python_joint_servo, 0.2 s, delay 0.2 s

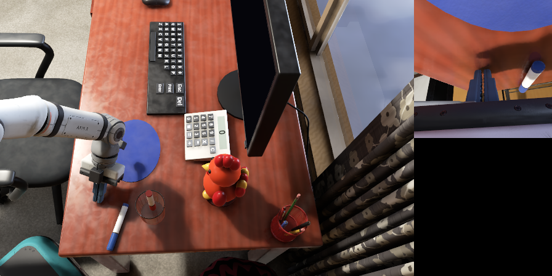R joints 3 48 100 -17 68 -14, 480 -86 757, -57 -25 -78, 39 -92 0, 3. Torso joints 415. Camera 422 -492 1752, 38 27 -89, 67 -74 6
arm.servo_j([0.056, 0.834, 1.753, -0.305, 1.193, -0.251])
arm.gripper.move(0.003)
torso.move(0.415)

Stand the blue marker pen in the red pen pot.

arm.servo_j([0.096, 0.830, 1.668, -0.373, 1.285, -0.349])
arm.gripper.move(0.034)
